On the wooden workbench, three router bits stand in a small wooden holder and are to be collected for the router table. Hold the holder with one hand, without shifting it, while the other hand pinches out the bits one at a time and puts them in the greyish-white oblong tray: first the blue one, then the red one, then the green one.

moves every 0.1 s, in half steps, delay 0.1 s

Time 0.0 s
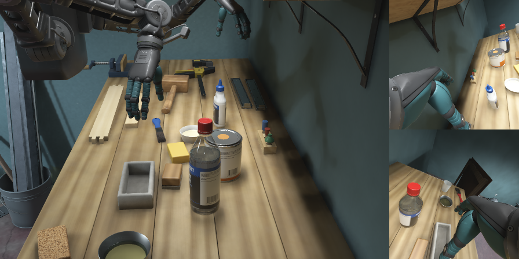C526 R475595479506600501469503405096t515488623i521606624m504606625r487607622e395519484 L534583610499599487431508572096t515512623i521394624m504394625r487393622e464587685

hold
Lm500502500
Li498500500m500519499r500511501
Li496500500m500544485r500542494
Li495500500m502555462r502563467
Lm502541456r503551448
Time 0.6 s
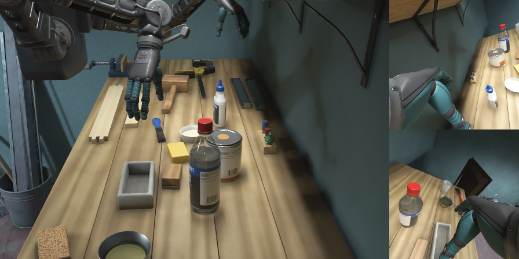C526 R475595479506600501469503405096t515488623i521606624m504606625r487607622e395519484 L534583610499599487431508572086t515512623i518395624m504427618r487422620e464587685

Li498500500m502518469r503524456
Lr501504478
Lm500501493r500501493
Lr500499495
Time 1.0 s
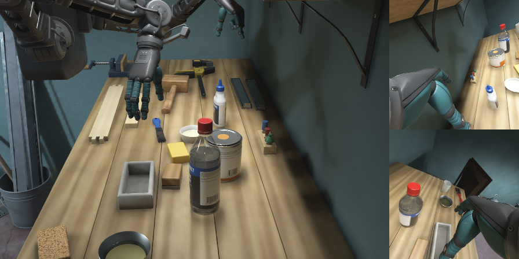C526 R475595479506600501469503405096t515488623i521606624m504606625r487607622e395519484 L534583610499599487431508572072t515512623i516395624m506456579r490460570e464587685

Rm500498500
Ri498500500m500481499r500489501
Ri496500500m500456485r500458494
Ri495500500m502445462r502437467
